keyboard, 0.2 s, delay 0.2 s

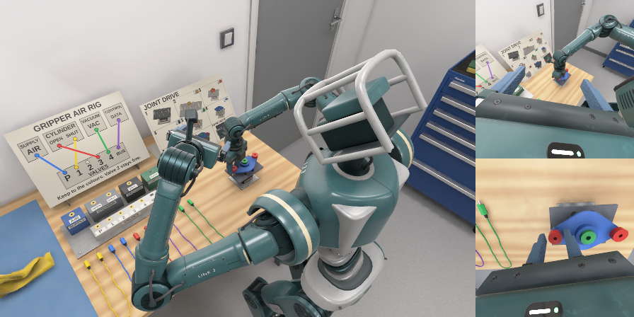R 2 909 842, 0 100 1, 62 -1 79, 35. L -72 533 597, 17 43 89, 94 21 -28, 110. Base. Camera 1818, 1 71 70, 100 -2 0

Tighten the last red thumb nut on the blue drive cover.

R> x35
